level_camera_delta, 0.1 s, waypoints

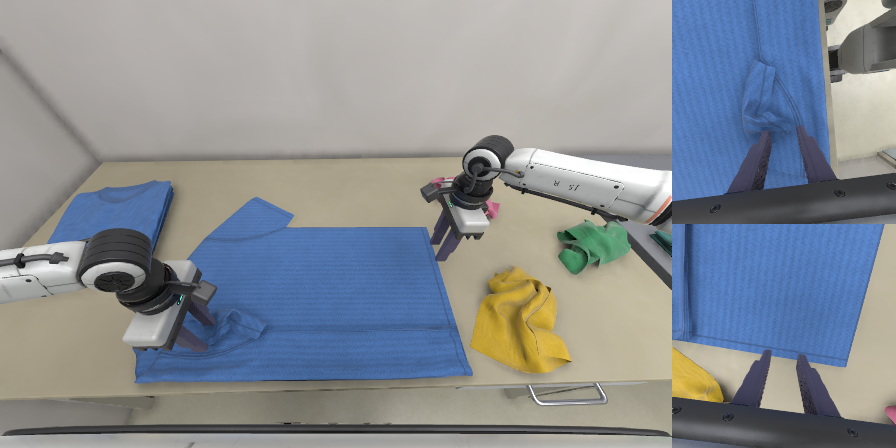R 253 504 343, 0 100 -2, -2 2 100, 38. L -264 517 148, 0 100 -4, 2 -4 -100, 39. Base. Head 0 50. Camera 1368, 0 77 64, 100 0 0

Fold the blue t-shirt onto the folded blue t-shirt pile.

R501513553494500500500 L503515500501500500500 B500500500 E499499
